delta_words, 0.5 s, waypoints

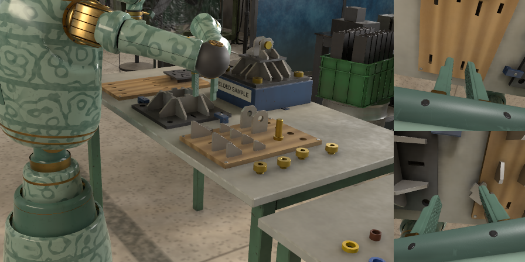R 34 440 1507, 1 100 0, 79 -1 -62, 59. L -237 391 1955, 0 100 0, 54 0 -84, 20. Base. Camera 1376, 1 35 94, 100 -2 0

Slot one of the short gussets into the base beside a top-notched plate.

R right 2 down 51 near 50 ccw 36 open 12 L right 0 tipaway 0 B500500500
